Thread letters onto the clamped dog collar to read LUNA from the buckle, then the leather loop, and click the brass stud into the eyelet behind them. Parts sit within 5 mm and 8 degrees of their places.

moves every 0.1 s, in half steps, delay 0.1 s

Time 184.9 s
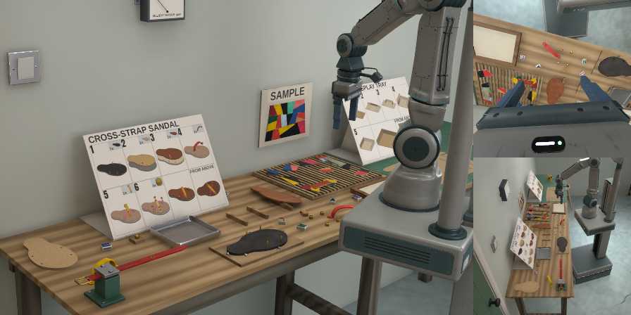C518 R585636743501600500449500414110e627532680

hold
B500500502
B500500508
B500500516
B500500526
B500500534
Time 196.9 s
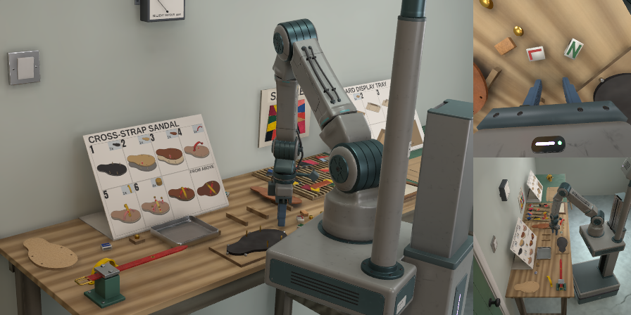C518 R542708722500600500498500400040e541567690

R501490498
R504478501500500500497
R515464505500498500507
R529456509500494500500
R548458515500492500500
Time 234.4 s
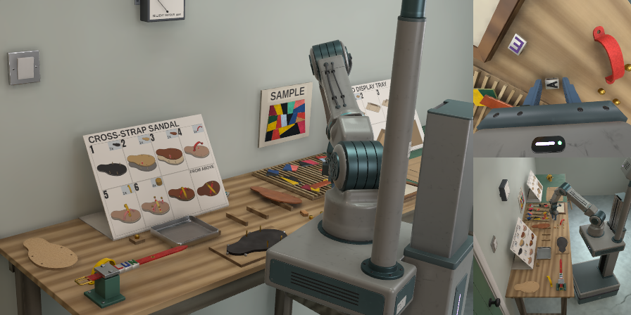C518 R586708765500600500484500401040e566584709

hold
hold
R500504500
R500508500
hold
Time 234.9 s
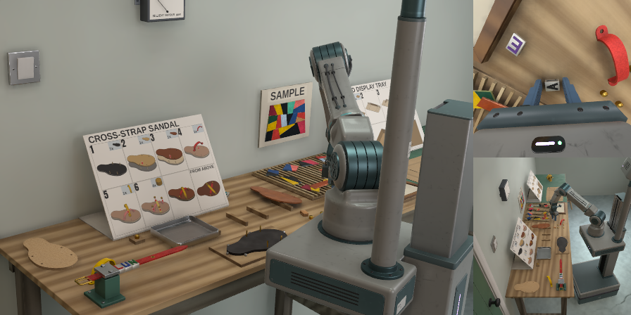C518 R586709765500600500484500401040e566584710

hold
R500502500
R498496499
hold
R500496500
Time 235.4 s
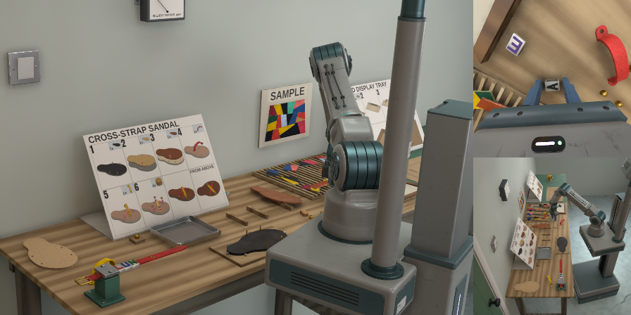C518 R586709765500600499484499401040e566584709

hold
hold
hold
R500498500500498500460
hold
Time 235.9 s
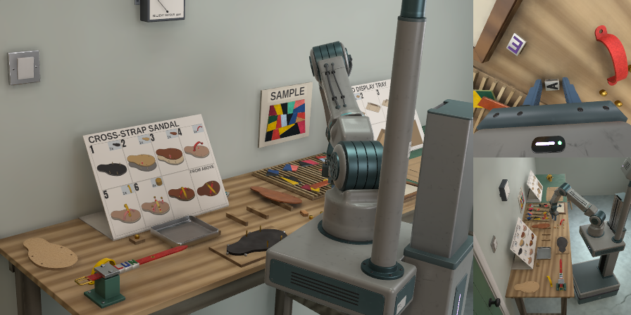C518 R586709765500600500485500401040e566583709

R500500500500500500500
hold
R500494500
R498484499
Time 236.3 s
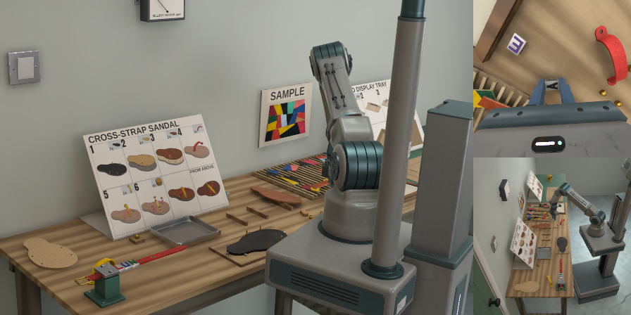C518 R586708765500600500485500401027e566583709

R498466499
R500448497
R500444500
R500456500
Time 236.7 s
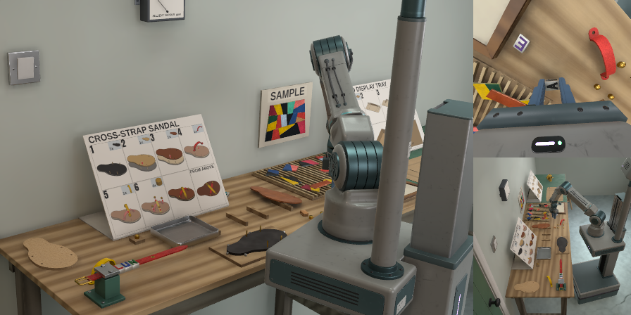C518 R586699764500600500485500401027e565577706

R500474500
hold
R501496498
hold
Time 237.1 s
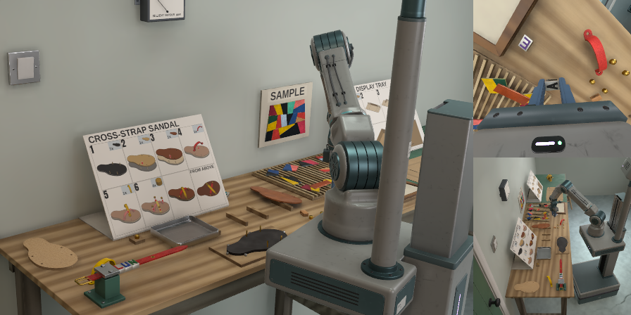C518 R586696764500600500485500401027e565575704

hold
R489496488500496500500e487492494
R474492472500494500500
R448484447500488500500
R431482424500482500500
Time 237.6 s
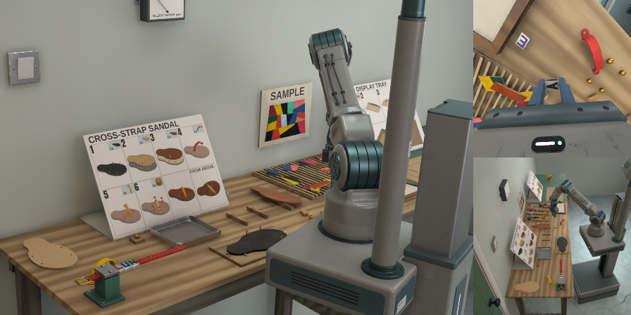C518 R583695761500600500488500401027e562571701

R417484410500478500500
R412492403500478500500
R410496402498478499500
R409500400498476499500e457464449
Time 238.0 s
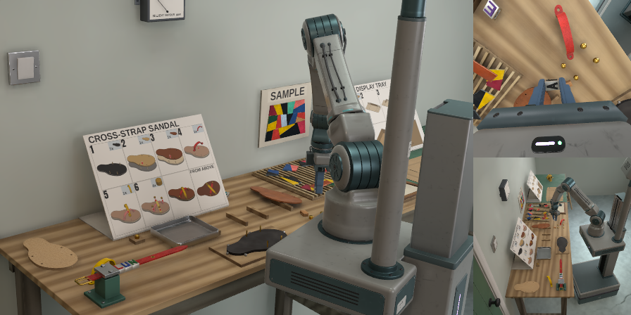C518 R566692743500600501503501400027e555560690

R408500402499476502500e457468449
R408500402499478502500
R409500400499478502500
R409500400500478500500
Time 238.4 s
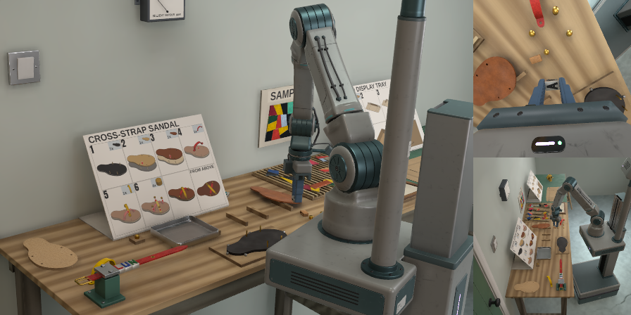C518 R548692722500600500519500402027e547554680

R409500400500476500500
R409500400498476499500
R407500399497476500500
R409500400499478502500
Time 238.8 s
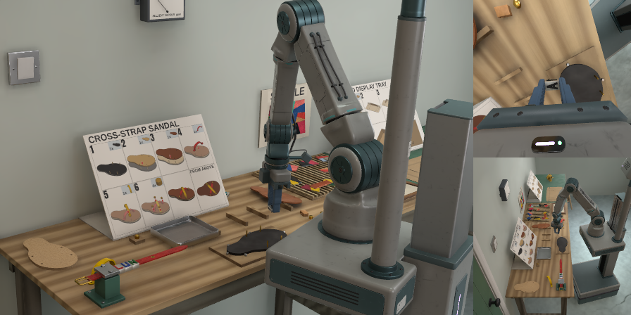C518 R532692705500600500533500406027e540551671

R409500400499478502500
R409500400500478500500e445498429
R409500400500476500500e446500422
R409500400500476500500e450502423
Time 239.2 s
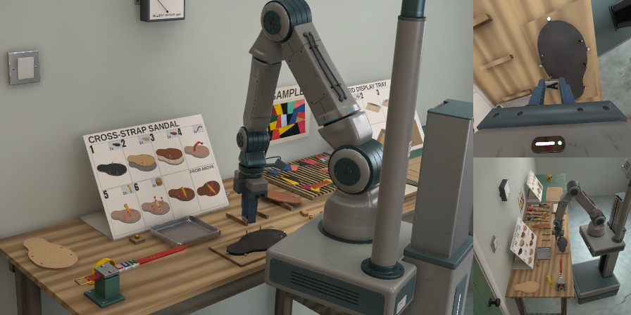C518 R512692682501600500549500413027e527550654

R409500400499476502500e456506425
R409502403499478502500
R415504408499482502500
R424506419500486500500
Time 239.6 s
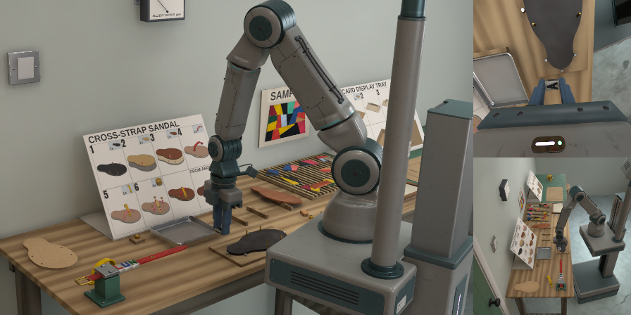C518 R494693662500600500562500422027e519552639

R440506441500490500500
R457506458
R474502478499498502500
R486500488
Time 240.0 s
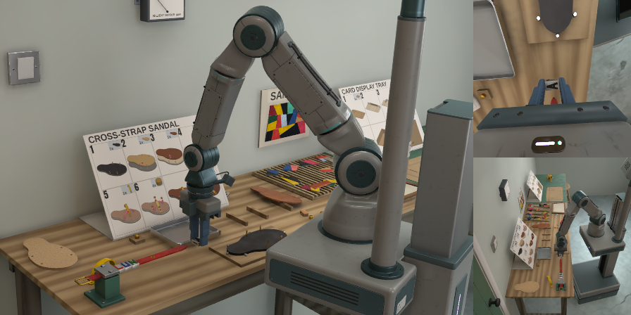C518 R483694650501600500567500426027e514554631

R494500495
hold
hold
hold
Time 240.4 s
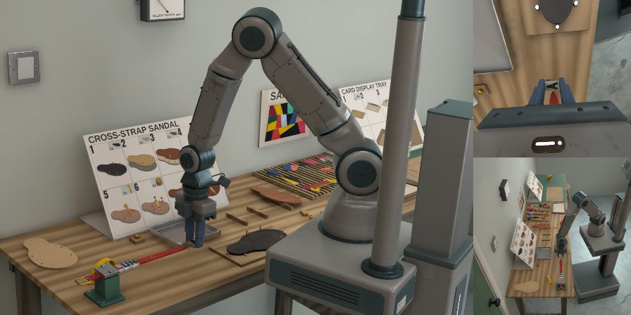C518 R482694649500600500567500426027e514554631

R497500497
R491500492
R489502491
R491502492
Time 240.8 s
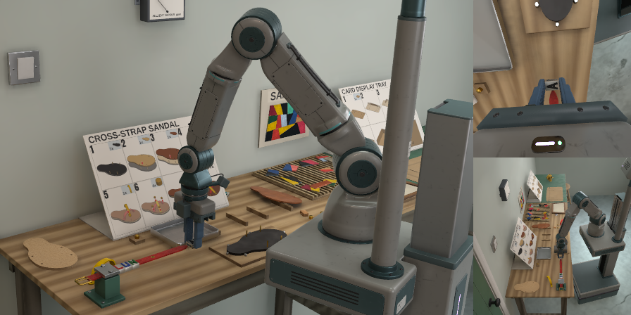C518 R480694648500600500567500426027e513555630

R494504495
R495504496
hold
hold
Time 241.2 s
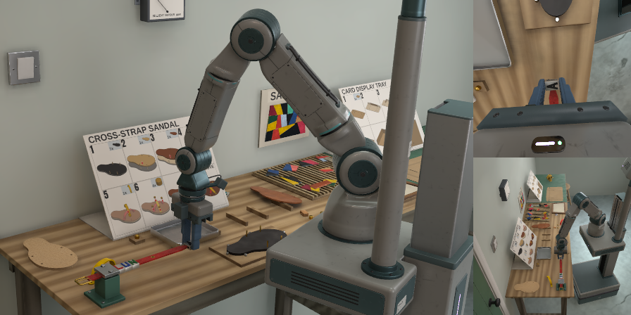C518 R480694647500600500567500426027e513555629

hold
R494502495
R486500488
R472498474
R456498459
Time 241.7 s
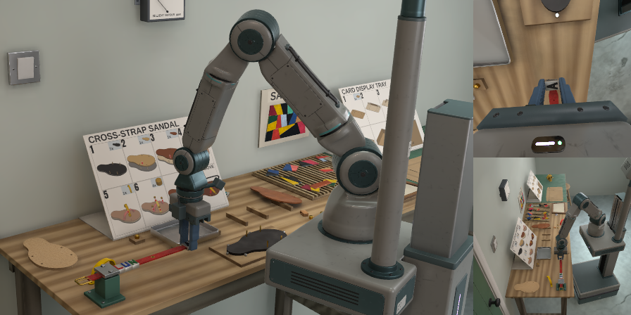C518 R477694645500600500567500426027e512556627

R438498447
R429498439e477524444
R426498433e479526442
R428498433e479528448
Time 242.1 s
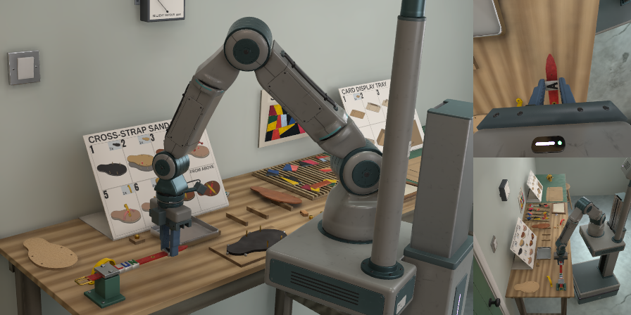C518 R464694633500600500567500426027e508560616

R436498445e483526459
R447498454
R466498468
R480498483499500502500
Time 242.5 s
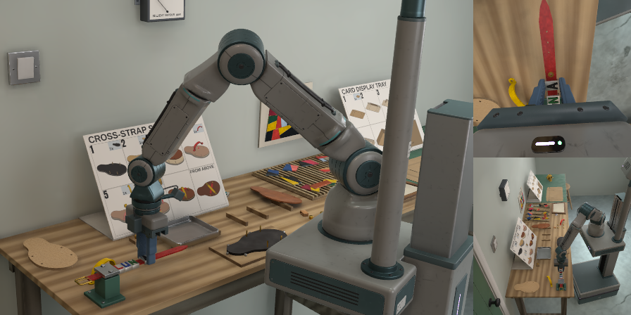C518 R453694623500600501567500426027e505565609

hold
hold
R500498500
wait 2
R500498500500500500515
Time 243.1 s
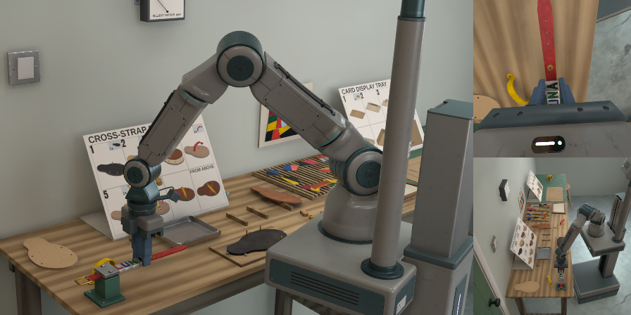C518 R452694623500600500567500426027e505565609

R500498500500500500506
hold
hold
R502494501
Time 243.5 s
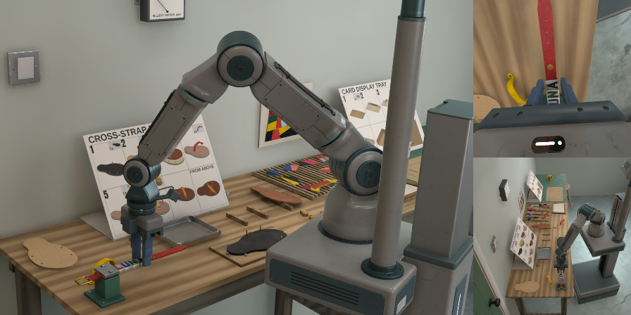C518 R452694623500600500567500426033e505565609

R502482501
R506466505
R514450515500502500500
R534452534500504500500
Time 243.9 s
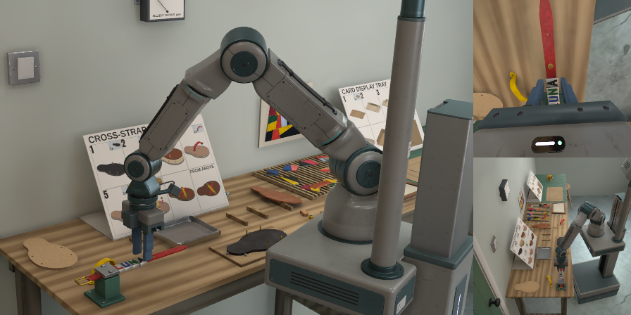C518 R453689623500600500567500426033e507563609

R558470561500506500500
R579490583500506500500e530466545
R589500595500508500500e528470553
R594506599500510500500e527474560
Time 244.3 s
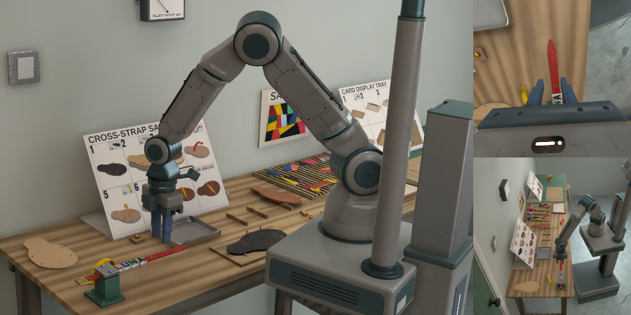C518 R467684639499600500563500423033e515553618

R595508601500510500500e525478566
R597508602500508497500
R595508601501508498500
R597510599501510498500
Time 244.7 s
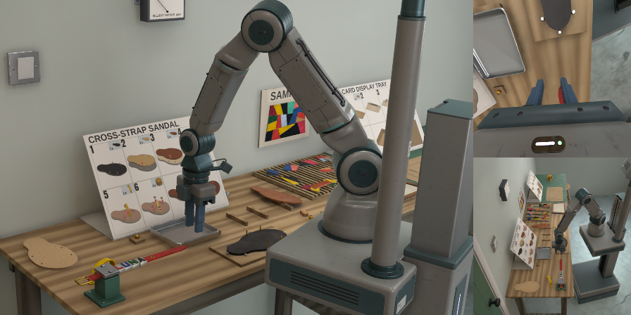C518 R484685657500600500559500419033e519550629

R595510601500510500500
R597512602500508500500
R597512602501508498500
R595512601501508498500e532506573
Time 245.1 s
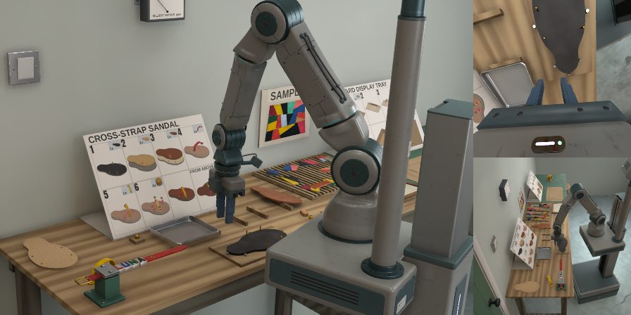C518 R505688680500600500553500415033e527548650

R597510599501510498500
R597512599500510500500
R597510602500508500500
R597510602501508498500
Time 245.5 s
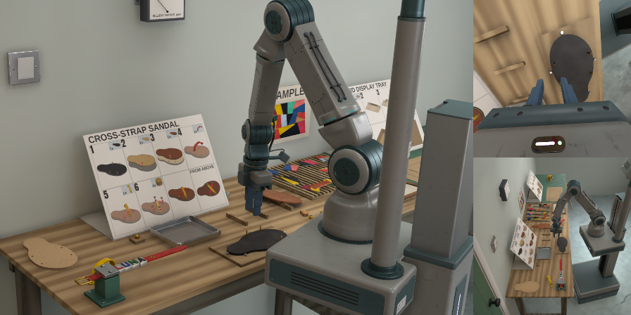C518 R524690700500600499548499412033e536550666

R595510601501510498500
R595512598501510498500e542524568
R597514599500510500500e543528566
R594518597500508500500
